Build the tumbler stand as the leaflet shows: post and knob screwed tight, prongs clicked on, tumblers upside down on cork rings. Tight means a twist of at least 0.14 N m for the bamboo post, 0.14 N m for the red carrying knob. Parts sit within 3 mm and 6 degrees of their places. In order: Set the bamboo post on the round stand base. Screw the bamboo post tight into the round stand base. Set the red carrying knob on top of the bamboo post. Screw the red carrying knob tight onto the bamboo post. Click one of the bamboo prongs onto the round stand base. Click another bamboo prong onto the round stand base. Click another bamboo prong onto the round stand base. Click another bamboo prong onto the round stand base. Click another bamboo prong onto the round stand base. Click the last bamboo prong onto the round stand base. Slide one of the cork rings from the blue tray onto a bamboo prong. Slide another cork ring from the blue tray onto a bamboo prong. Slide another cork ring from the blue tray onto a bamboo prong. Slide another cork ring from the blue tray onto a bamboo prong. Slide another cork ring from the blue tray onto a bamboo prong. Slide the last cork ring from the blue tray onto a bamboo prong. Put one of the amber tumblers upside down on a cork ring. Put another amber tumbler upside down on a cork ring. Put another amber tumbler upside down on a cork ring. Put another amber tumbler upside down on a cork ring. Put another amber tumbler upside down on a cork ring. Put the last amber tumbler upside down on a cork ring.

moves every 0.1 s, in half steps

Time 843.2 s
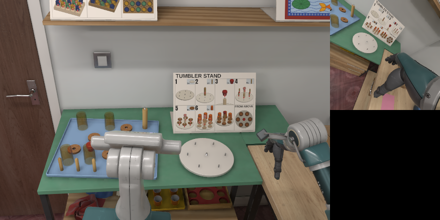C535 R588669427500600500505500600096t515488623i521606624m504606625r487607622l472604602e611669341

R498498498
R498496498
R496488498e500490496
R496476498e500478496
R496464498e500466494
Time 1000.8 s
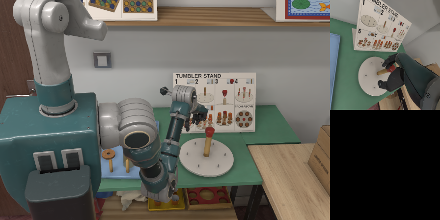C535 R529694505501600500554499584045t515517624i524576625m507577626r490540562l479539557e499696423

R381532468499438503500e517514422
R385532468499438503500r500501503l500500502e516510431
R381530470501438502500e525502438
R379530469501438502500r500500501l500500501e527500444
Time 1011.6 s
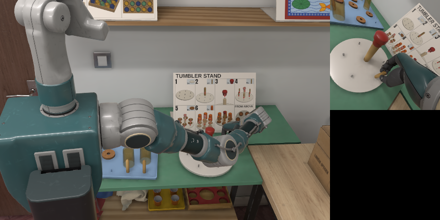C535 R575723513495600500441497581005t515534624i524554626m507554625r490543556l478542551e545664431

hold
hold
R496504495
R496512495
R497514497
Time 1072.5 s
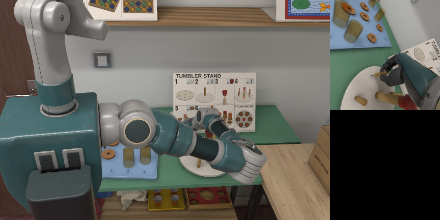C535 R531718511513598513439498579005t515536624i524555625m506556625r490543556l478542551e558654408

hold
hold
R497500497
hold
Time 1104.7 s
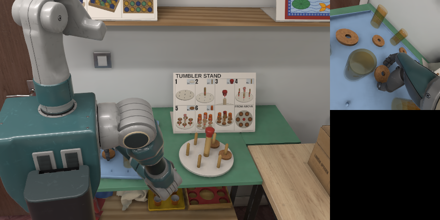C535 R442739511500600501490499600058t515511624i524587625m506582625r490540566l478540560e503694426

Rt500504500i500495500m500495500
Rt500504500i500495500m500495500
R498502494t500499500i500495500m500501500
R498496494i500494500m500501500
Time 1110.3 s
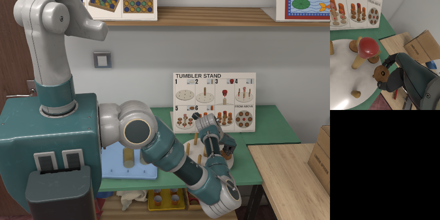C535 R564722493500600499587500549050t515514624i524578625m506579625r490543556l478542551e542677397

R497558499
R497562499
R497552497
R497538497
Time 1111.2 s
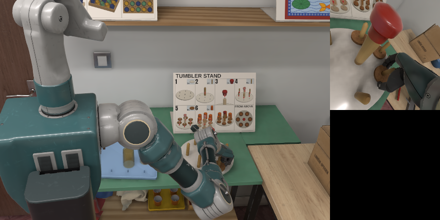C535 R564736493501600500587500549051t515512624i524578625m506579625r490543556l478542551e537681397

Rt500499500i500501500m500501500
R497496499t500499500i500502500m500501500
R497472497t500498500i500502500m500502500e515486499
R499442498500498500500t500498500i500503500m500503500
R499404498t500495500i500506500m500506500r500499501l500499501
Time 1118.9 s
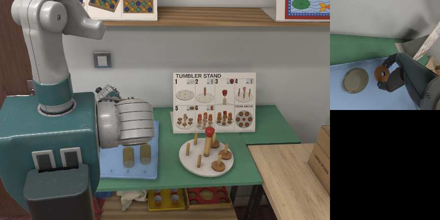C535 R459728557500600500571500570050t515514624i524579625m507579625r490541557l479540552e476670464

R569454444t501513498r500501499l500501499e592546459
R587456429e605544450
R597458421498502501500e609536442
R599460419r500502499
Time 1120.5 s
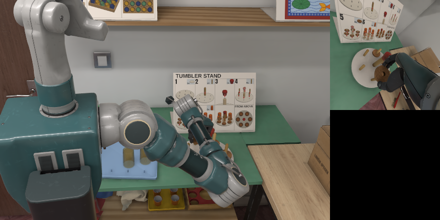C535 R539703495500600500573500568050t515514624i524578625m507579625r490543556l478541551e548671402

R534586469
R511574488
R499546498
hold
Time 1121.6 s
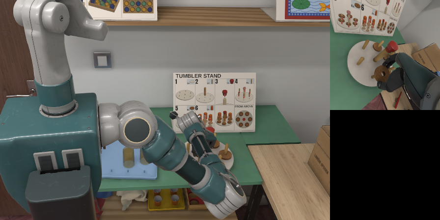C535 R542716493500600499574500568050t516514624i524579625m507579625r490543556l478541551e545674395

R497500499500502500500
Rt500513498m500493498
hold
R497500499
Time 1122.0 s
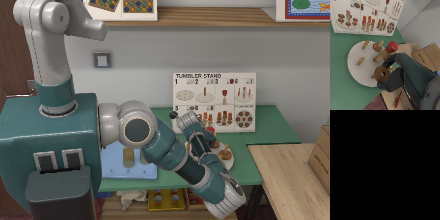C535 R542716493500600499574500567050t516514624i524578625m507579625r490543556l478541551e544674395

R499512498
R499528496
R499542496e495506493
R499550496
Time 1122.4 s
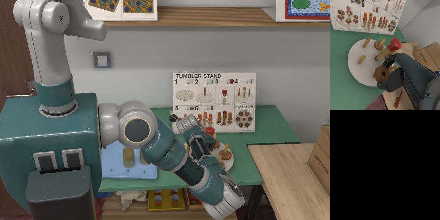C535 R542722493500600499574501567050t516514624i524578625m507579625r490543556l478541551e543675395

R499558498
R497564497
R497554499
R497542499
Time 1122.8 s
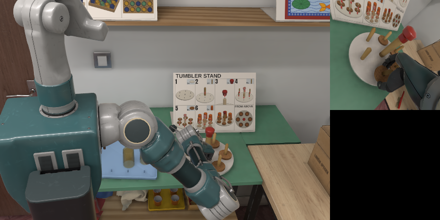C535 R542734493500600499574501567050t516514624i524578625m507579625r490543556l478541551e540679394

R497522499
hold
hold
Rt500508500i500496500m500496500
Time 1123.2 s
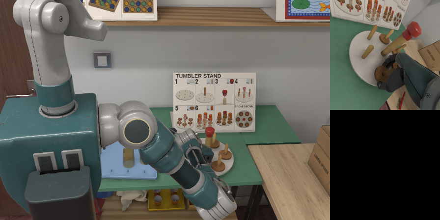C535 R543736493500600500574500567050t515514624i524578625m507579625r490543556l478541551e539680394

R499500496t500501500i500499500m500499500
Rt500499500i500501500m500501500
R497496499t500499500i500502500m500502500
R497472499t500498500i500503500m500502500
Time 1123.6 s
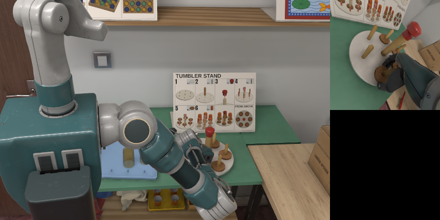C535 R542736493500600500574500567053t515511624i524579625m507580625r490543556l478541551e539680394

R497440499t500498500i500503500m500503500e522478501
R499402498t500493500i500508500m500508500r500499502l500499502e533468503
R499378498t500491500i500510500m500510500r500498506l500499503e537464508
R497364499t500493500r500498504e535462515
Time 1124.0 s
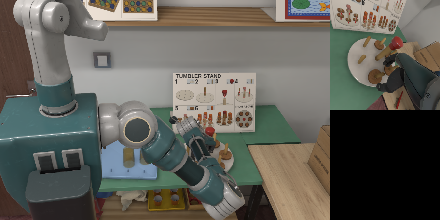C535 R543719493500600500574500567067t515506624i524587625m507588625r490542558l478541553e544674395

R494364500r500497504l501499505e532462525
R477376506500496500500r500498504e526468538
R455400516500492500500l500500503e518476551
R421454528500486500500l500500502
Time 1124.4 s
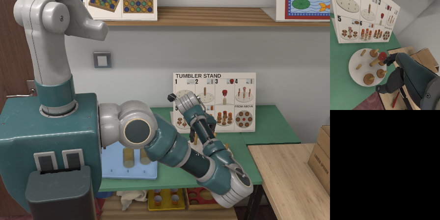C535 R538694494500600500572500569074t515502624i524591625m507591625r490539564l479540558e550668402

R393508540498482501500r500500502
R376538546498480501500
R374540546500478500500r500501501l500500501
R374540545500478500500r500501501
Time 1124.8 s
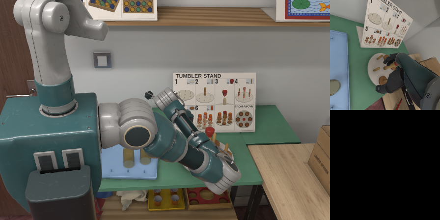C535 R515698503501600499562500578074t515502624i524591625m507591625r490539565l478540559e543673417

R375540542501478502500
R375540542501478502500
R377540543503478501500
R376538544503478501500
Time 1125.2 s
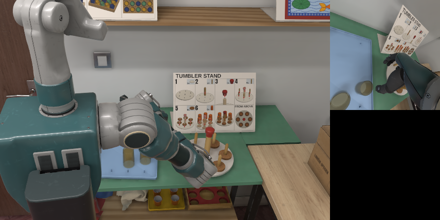C535 R489707513501600499549500587074t515502624i524591625m507591625r490540566l478540559e528681429

R376538544500478500500e425520552
R376538544500478500500e422514551
R377540543503480501500e421510547
R377540541503480501500
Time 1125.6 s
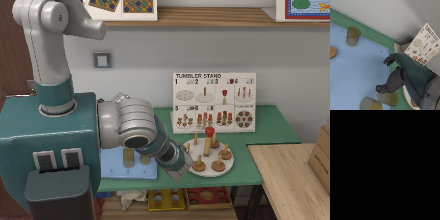C535 R464715523501600499535500594074t515502624i524591625m507591625r490540566l478540559e511685440

R377540543501478502500
R377540543501478502500
R379540543501480502500
R379540543503480501500
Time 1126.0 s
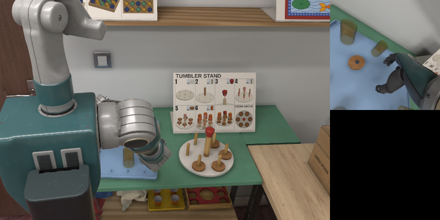C535 R438723532501600499521501598074t515502624i524591625m507591625r490540566l478540559e492684449

R387538540503480501500
R415540530503486501500
R448540516501492502500
R479528505501496502500
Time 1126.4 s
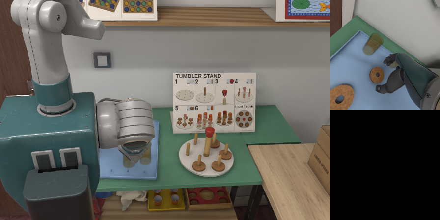C535 R420732539501600500510500599074t515502624i524591625m507591625r490540566l478540559e476681454

hold
R501502497
hold
hold
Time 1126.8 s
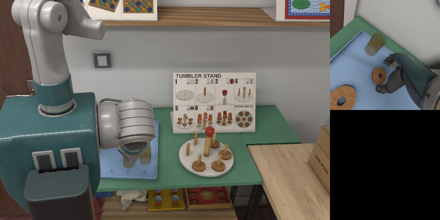C535 R419733539500600500509500600074t515502624i524591625m507591625r490540566l478540559e475681454

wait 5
R499500496
hold
hold
hold
R501514496
R502528495
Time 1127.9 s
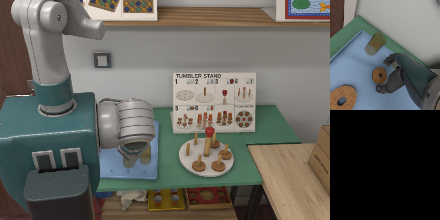C535 R419734539500600500509500600074t515502624i524591625m507591625r490540566l478540559e475681453

R502530495
R499518496
hold
hold
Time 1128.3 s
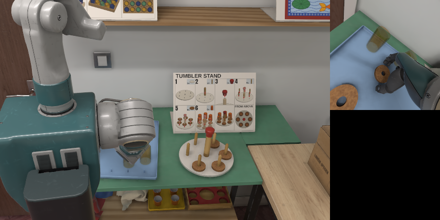C535 R420739539500600500509500600074t515502624i524591625m507591625r490540566l478540559e475681452

R499500498
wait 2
R497500499t500504500i500496500m499497500
Rt500506500i500494500m499495500
R497502499t500506500i500494500m500495500
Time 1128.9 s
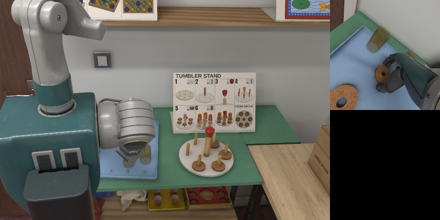C535 R419739539500600500509500600067t515506624i524587625m506588625r490540566l478540559e474681453

Rt500506500i500494500m500495500
Rt500505500i500494500m500495500
Rt500505500i500494500m500495500
Rt500504500i500494500m500495500
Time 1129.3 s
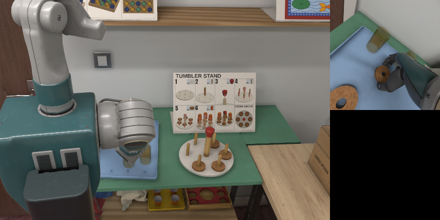C535 R419739539500600501510500600056t515512624i524583625m506582625r490540566l478540559e474681453

Rt500504500i500494500m500495500
Rt500504500m500496500
R501500496t500499500i499495500m500501500
R501494496t500501500i499499500m500500501
R501484496t500506500i499498500m500498500r500500499
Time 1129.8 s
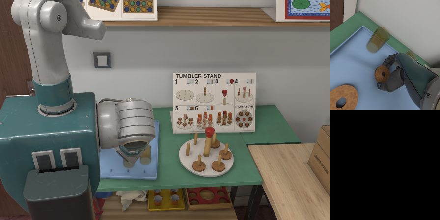C535 R420739539500600500509500600053t515512624i524579625m506580625r490540566l478540559e475681453

R499470496t500512499i500496500m500495499r500500497l501500498e508492510
R497460499t501514499i500494500m500494499
R497462499m500494499r500500497l501500497
R497472497t501513498i499493499m500492498r500500497
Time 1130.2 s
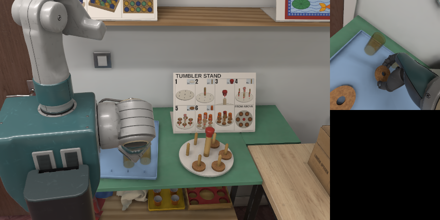C535 R420732539500600500510500600050t515515624i524579625m506580625r490540563l479540557e477680454

R499484496l500500498
Rt500513498r500500497l500500498
Rr500500497l500500498
hold
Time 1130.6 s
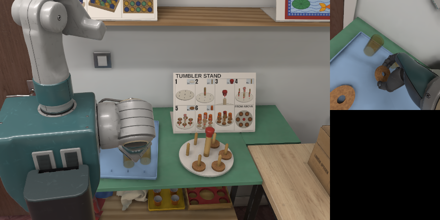C535 R420730539500600500509500600049t515515624i524578625m506579625r491540560l479540555e477680454

R501494497500502500500m500493499r500501497l500501498
R514470497500510500500
R537446496499520498500
R576446492499526498500r499501499l500501498
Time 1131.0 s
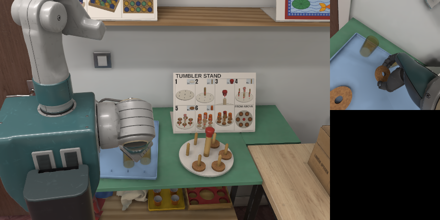C535 R423725539500600500516500599049t515515624i524578625m506579625r491541557l479541553e479680454

R611462489500526500500
R633478487500528500500
R638484488500528500500r500502499e584506479
R634488489499528498500e580500480
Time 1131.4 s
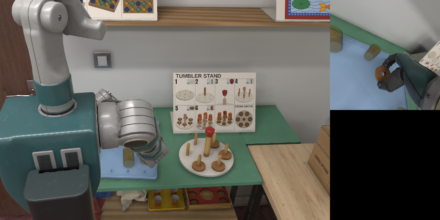C535 R449719537500600500535500594049t515515624i524579625m506579625r490542556l478542551e494683450

R634490489499528498500e575498478
R633490487499528498500e571498473
R633490487499528498500e569494474
R634490489499528498500e565490475
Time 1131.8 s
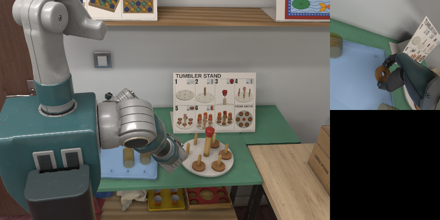C535 R477717535500600500553500585049t515515624i524579625m506579625r490543556l478542551e510683444

R636490488500530500500e563486476
R636488488500530500500
R634488489499528498500
R633488487499528498500
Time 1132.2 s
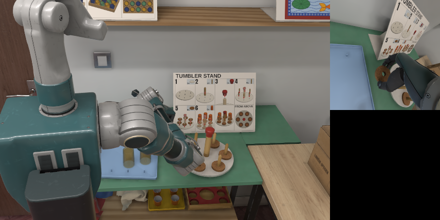C535 R505715533500600499569501572049t515515624i524579625m506579625r490543556l478542551e522680439

R633488487501528497500
R631490488499524498500
R626494490500522500500e546472486
R597506491500520500500
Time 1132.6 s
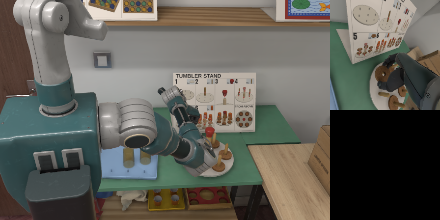C535 R533714531500600499581501559049t515515624i524579625m506579625r490543556l478542551e532675435

R561516493501518497500
R523514494501512497500
R505504496
hold
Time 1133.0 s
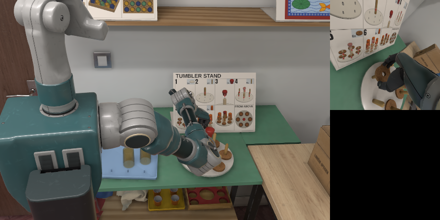C535 R541716531500600500586500551049t515515624i524579625m506579625r490543556l478542551e533674434

hold
hold
R497514497
R497530497
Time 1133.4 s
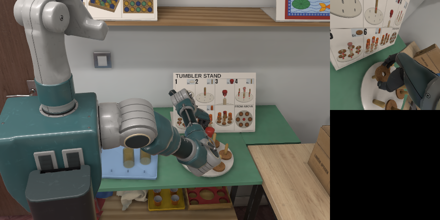C535 R541718531500600500586500551049t515515624i524579625m506579625r490543556l478542551e533675434

R497544497
R497548499
R497558497
R499562496
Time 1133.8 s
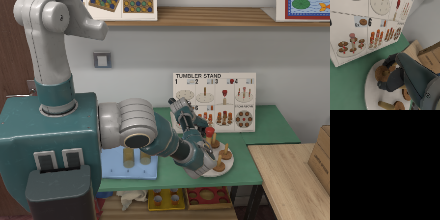C535 R541730531500600499586500551049t515515624i524579625m506579625r490543556l478542551e530677434

R499554496
R499536498
R497516499
R497504497
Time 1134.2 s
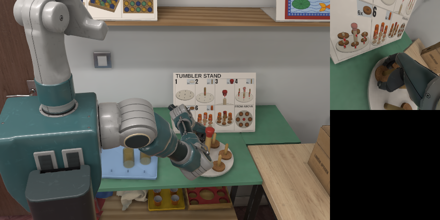C535 R541736531500600500586500551049t515515624i524579625m506579625r490543556l478542551e528679434

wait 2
Rt501510499i500495500m500495499
Rt500503500i500498500m500498500
Rt500499500i500501500m500501500
R497494499t500499500i500501500m500501500
R499470498t500499500i500502500m500502500
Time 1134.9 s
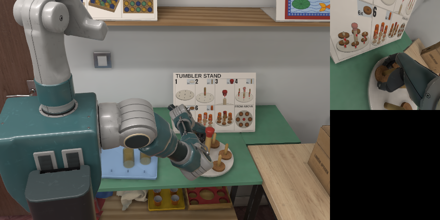C535 R541736531500600500586500551053t515513624i524580625m506580625r490543556l478542551e528679434

R496440499t500498500i500503500m500503500
R481414507t500494500i500506500m500506500r500499501l500499501
R459408517500498500500t500490500i500510500m500510500r500499502l501498503e504480528
R423438535500496500500r500498506l501498505
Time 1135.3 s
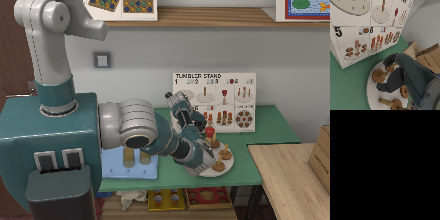C535 R536719533501600500586499552068t515506624i524588625m506588626r490542557l478540553e529677436

R392478549500492500500i499505500r500499504
R371502543498492501500r500497504
R366502528500492500500r500499505l500500502
R365504507500492500500
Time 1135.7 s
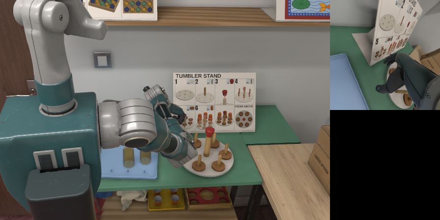C535 R510719541500600500583500556074t515502624i523591625m506591625r490540564l479539557e516678446

R366504492500492500500l500500502
R366504481500494500500l500500502e439516513
R364504474502494499500r500500501e439514509
R366504469500494500500
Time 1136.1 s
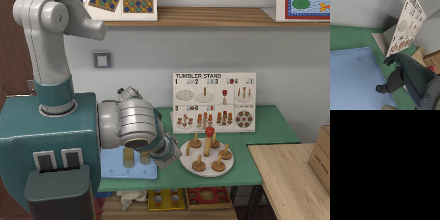C535 R482720538501600500580500560074t515502624i523591625m506591625r490540566l478539559e503682449

R367506464500494500500
R368504464500494500500l501500501
R367506464500492500500
R367506464500492500500e427502503
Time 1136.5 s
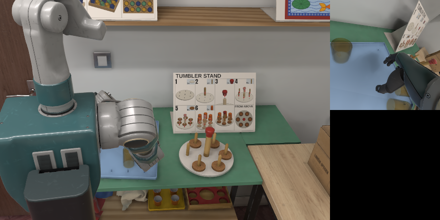C535 R455722531501600500577500564074t515502624i523591625m506591625r490540566l479539560e488685448

R368506464500492500500e423498504
R368504464500494500500e418494503
R368504464501494502500
R367504464501492502500e421478511
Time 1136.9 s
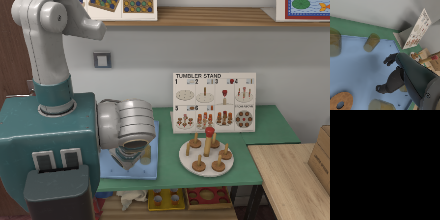C535 R427723524500600500574500567074t515502624i523591625m506591625r490540566l479539560e471684448

R368506464500492500500e431462526
R375514465500494500500e434450536
R388526470500494500500e433448532
R427542479e451458524
